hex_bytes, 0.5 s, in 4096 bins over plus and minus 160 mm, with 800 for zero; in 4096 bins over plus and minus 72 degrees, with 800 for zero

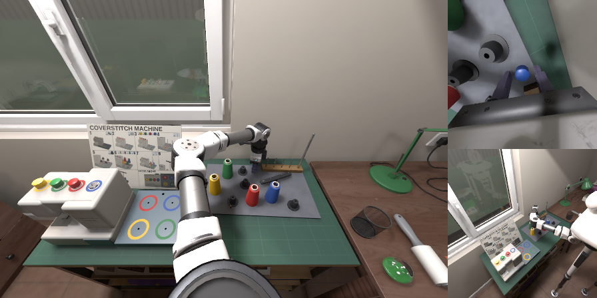R 160 633 566, 0 100 -1, 28 1 96, 46. Base. Head 0 42. Camera 659, 0 67 74, 100 0 0

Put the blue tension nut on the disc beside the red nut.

7FF7FE80B8018007F29FF800800800800800
